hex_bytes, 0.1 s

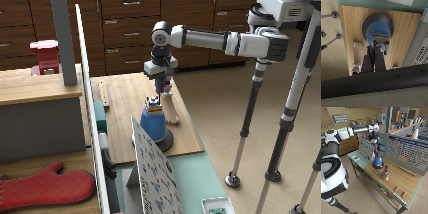R 19 793 1109, -1 100 1, -85 0 -52, 4. Base. Camera 1865, 2 62 79, 100 -3 0

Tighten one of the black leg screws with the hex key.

802805812801801761FF8800800800
